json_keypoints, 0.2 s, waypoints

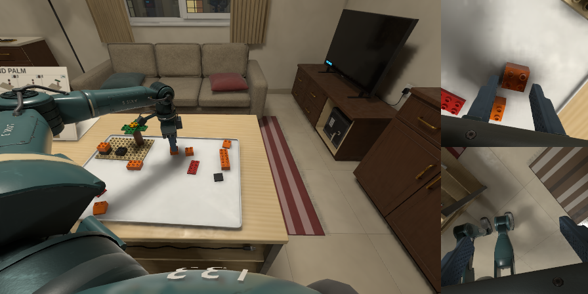R 391 -278 274, 0 0 -100, 0 -100 0, 110. L 462 472 45, 1 -1 -100, 73 69 0, 40. Base. Head 31 41. Camera 101 44 493, 65 39 -66, 51 -86 0
{"right": {"points": [391.3, -278.5, 393.7, 391.4, -213.5, 273.7, 391.4, -343.5, 273.7]}, "left": {"points": [461.4, 473.4, 165.2, 484.0, 493.3, 45.2, 440.1, 451.7, 45.3]}, "base": [0.0, 0.0, 0.000], "head": [0.541, 0.717]}

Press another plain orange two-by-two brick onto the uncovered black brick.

{"right": {"points": [391.4, -278.6, 393.5, 391.4, -213.6, 273.5, 391.4, -343.6, 273.4]}, "left": {"points": [461.1, 473.9, 164.7, 483.8, 493.5, 44.7, 440.0, 451.9, 44.8]}, "base": [-0.1, 0.0, 0.000], "head": [0.539, 0.717]}
